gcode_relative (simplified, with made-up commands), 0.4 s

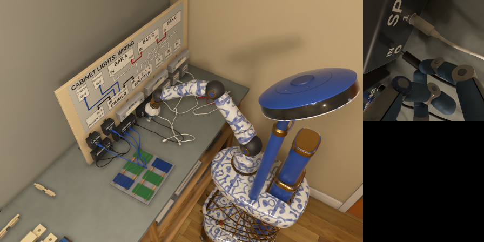R 691 64 47, 39 2 -92, -92 -2 -39, 12, tips 0 28 103, 7 -1 143, -7 -1 143. Base. Camera -148 904 1360, 38 -53 -76, -82 -57 0

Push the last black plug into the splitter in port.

G91 G1 X9.3 Y0.5 Z-0.6 A0.0 B0.2 C0.0 S14.3
